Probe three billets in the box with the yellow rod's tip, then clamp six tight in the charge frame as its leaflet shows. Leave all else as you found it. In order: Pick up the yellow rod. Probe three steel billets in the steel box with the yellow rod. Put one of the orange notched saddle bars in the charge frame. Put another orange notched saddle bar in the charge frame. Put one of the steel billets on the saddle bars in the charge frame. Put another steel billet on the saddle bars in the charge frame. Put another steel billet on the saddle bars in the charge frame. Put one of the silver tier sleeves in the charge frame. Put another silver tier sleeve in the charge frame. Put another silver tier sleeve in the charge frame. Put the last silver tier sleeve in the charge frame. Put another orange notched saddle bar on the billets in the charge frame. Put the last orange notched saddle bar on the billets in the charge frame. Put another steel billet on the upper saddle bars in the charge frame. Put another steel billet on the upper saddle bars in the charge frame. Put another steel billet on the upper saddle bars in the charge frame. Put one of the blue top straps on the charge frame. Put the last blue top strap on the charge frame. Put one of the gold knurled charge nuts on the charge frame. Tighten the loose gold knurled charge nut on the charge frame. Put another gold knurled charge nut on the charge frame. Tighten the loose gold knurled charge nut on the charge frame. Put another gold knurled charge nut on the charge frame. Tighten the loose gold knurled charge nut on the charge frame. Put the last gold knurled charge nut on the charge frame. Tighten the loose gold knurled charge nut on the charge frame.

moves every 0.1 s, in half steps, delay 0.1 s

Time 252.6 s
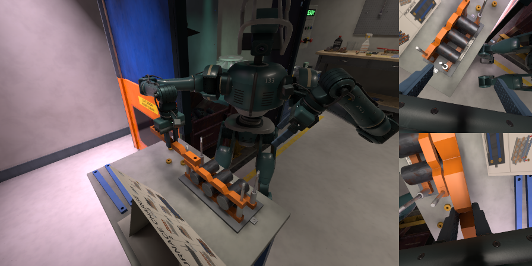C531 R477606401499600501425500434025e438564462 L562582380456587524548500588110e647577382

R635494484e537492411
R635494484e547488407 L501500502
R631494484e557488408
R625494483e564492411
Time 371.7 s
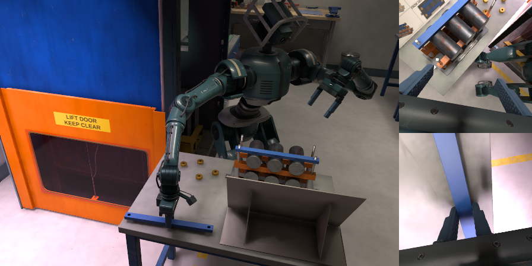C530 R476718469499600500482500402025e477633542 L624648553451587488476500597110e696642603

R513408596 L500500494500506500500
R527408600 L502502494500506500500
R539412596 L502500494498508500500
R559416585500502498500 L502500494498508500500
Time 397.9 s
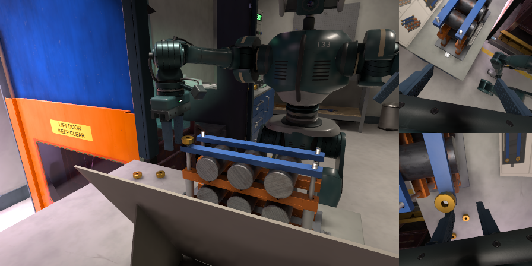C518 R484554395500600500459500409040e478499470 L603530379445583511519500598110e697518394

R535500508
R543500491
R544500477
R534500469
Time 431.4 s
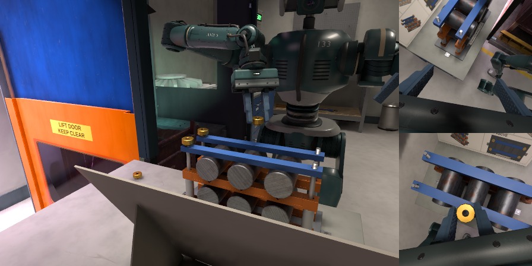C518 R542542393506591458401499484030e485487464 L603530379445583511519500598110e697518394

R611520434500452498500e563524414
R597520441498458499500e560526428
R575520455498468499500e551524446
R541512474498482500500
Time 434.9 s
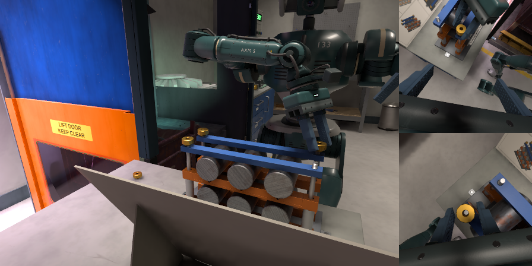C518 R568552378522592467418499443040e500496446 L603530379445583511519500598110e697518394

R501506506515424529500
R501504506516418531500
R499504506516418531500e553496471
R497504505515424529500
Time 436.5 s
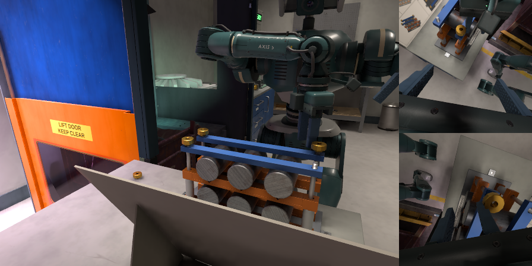C518 R568554390499600500502500400040e512494439 L603530379445583511519500598110e697518394

R531500476
R516502463e532498486
R500502457e524500490
R484502461
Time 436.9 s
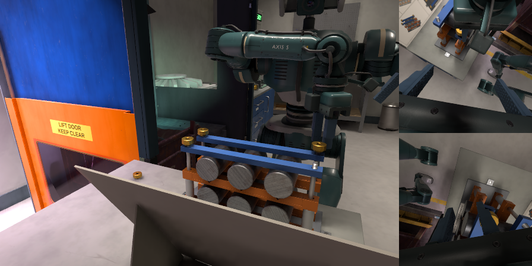C518 R573554386500600500503500400040e518494436 L603530379445583511519500598110e697518394

R465502474
R450502488
R443502502
R454500515
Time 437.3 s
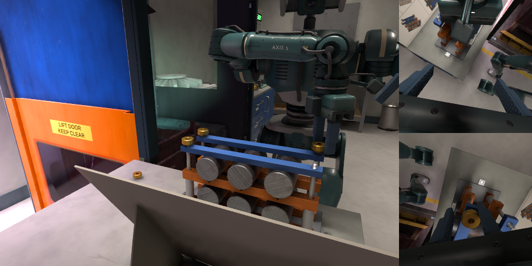C518 R567554380500600499503499400041e515495437 L603530379445583511519500598110e697518394

R471500532
R486500545
R506500550
R522500540
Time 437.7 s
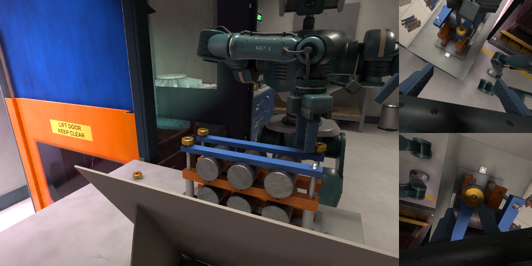C518 R561554386500600499502499400041e508495441 L603530379445583511519500598110e697518394

R535500524e508490498
R546500509
R547500499
R541500490
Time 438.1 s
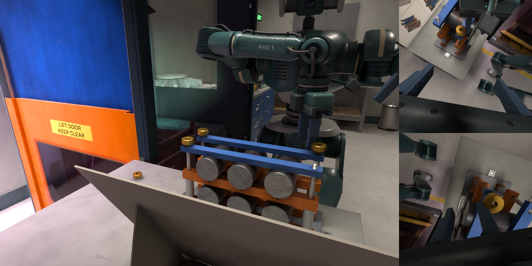C518 R568554390499600500502500400040e512493439 L603530379445583511519500598110e697518394

R531500476
R516500463
R498500457
R483500463
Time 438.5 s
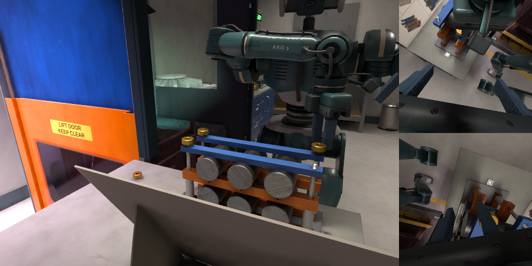C518 R573554385500600500503500400040e518495436 L603530379445583511519500598110e697518394

R465502476
R450502488
R443500502
R454500515e465494517
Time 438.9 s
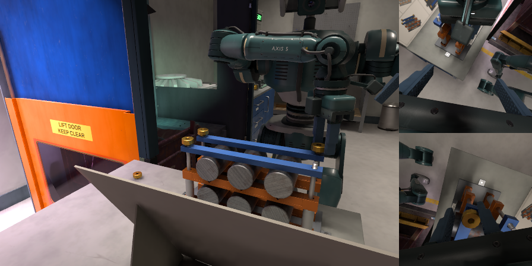C518 R569554380500600499503499400041e517496436 L603530379445583511519500598110e697518394

R471500532e465488519
R486500545
R506500550
R522500540
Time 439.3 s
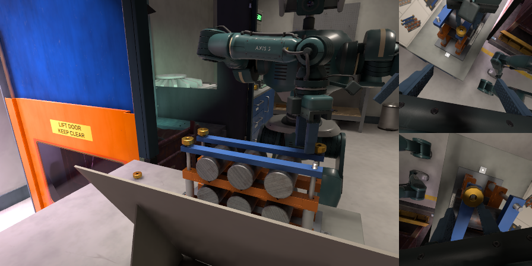C518 R561554386500600499502499400041e509494441 L603530379445583511519500598110e697518394

R535500526
R549500515
R555500507
R550500496
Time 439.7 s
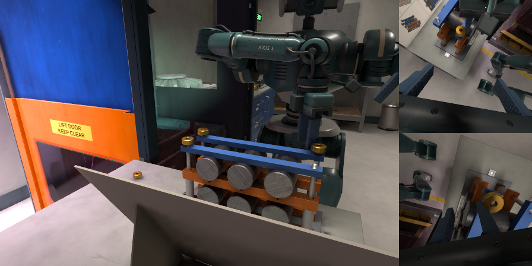C518 R568554390499600500502500400040e512494439 L603530379445583511519500598110e697518394

R536500477
R517500461
R499500453
R481502457e515502494
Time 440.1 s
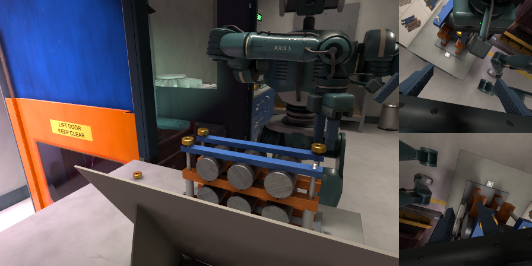C518 R574554385500600500502500400040e519496435 L603530379445583511519500598110e697518394

R464502472
R459500485498500500460
R472500495
hold
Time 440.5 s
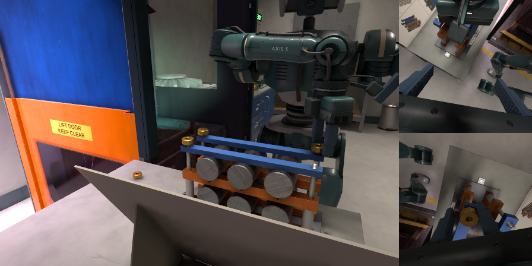C518 R568554379500600499502499400034e518496436 L603530379445583511519500598110e697518394

hold
hold
hold
R499500504502544500500
R499500504502588500500e502492500
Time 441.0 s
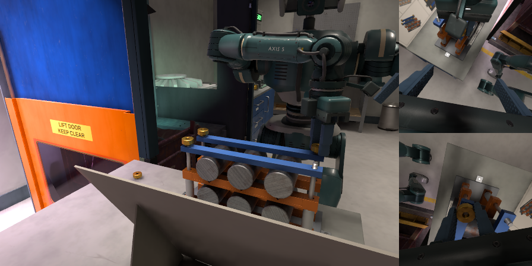C518 R568554379500600499500499400031e518496436 L603530379445583511519500598110e697518394

R499500504502610500500
R499500506504610499500e502486501
R499500506504610499500
R499500506504610499500
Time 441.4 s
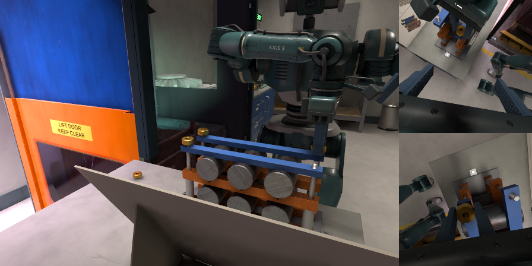C518 R567554378500600498430499429031e518493436 L603530379445583511519500598110e697518394

R502500508504612499500e504488501
R502500508503612497500e504486501
R502500508503610497500e503486503
R502500508503612497500e503486503
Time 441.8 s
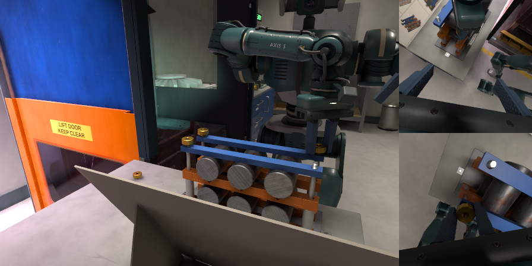C518 R567555378499600498400499502031e519490436 L603530379445583511519500598110e697518394

R504500507503612497500e505482503
R500500498499462502500
hold
hold
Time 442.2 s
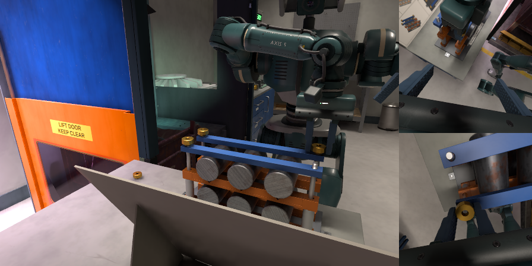C518 R567555379499600499404499527030e519490437 L603530379445583511519500598110e697518394

hold
hold
R499500496498520500500
R499500496498542500500
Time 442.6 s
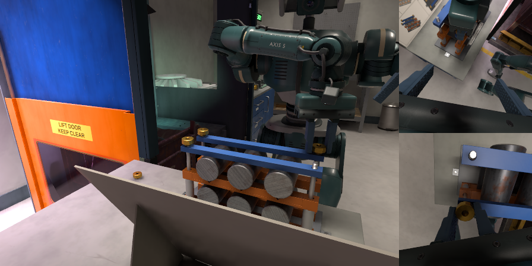C518 R567555379499600499401499515030e519490437 L603530379445583511519500598110e697518394

R499500496500554500500
R499500496500556500500
R499500496498556499500e504488501
R499500496500552498500
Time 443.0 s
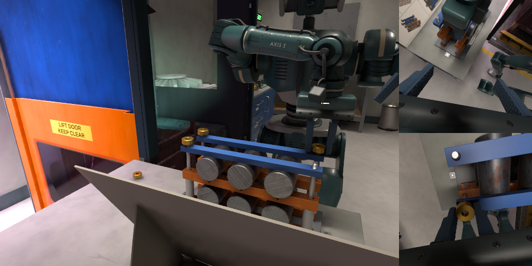C518 R567555379499600499413499550031e520489437 L603530379445583511519500598110e697518394

R500500500500536500500
R500500500500516500500
hold
hold
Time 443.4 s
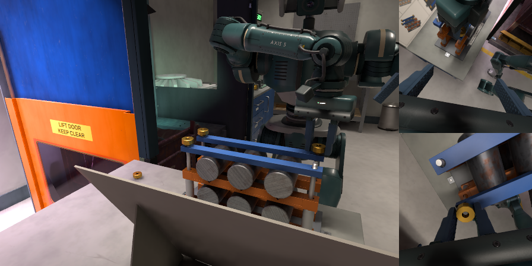C518 R567555379499600499424500566031e520488437 L603530379445583511519500598110e697518394

R500500500500504500511
hold
hold
hold
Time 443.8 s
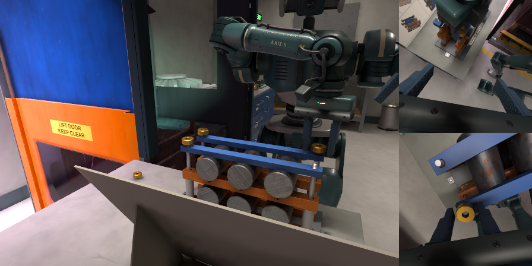C518 R567555379499600499425500567042e520488437 L603530379445583511519500598110e697518394

R500486500
R499462496
R499446494
R499448496
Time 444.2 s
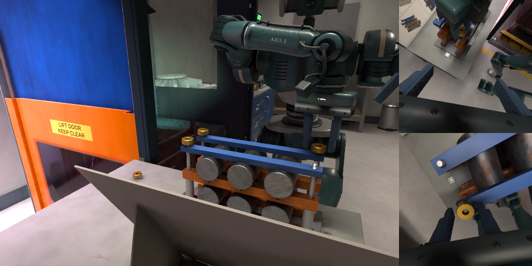C518 R567549378499600499426500567042e521486437 L603530379445583511519500598110e697518394

R500464498
R500484500
hold
hold
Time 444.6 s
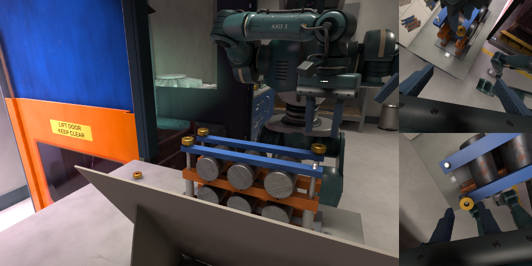C518 R567543378499600499426500567042e521484438 L603530379445583511519500598110e697518394

hold
B500502500
B501509500
B503517500
B504523500
